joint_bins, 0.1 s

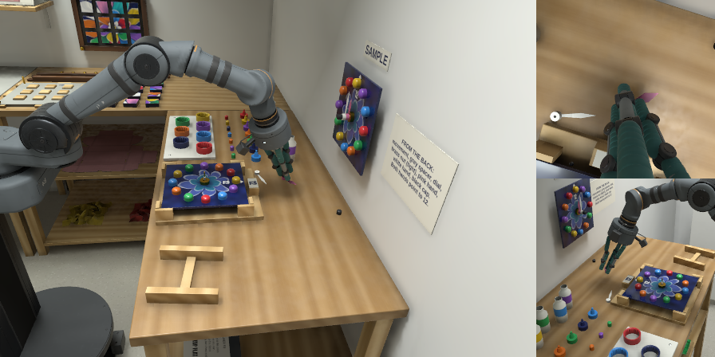R joints 12 -9 48 63 2 58 -89, 787 -3 56, 36 21 -91, 83 -51 22, 19. Torso joints 643. Camera 551 -884 591, 18 83 -52, 98 -17 6

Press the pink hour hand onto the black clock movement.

136 121 115 148 136 124 108 19 128
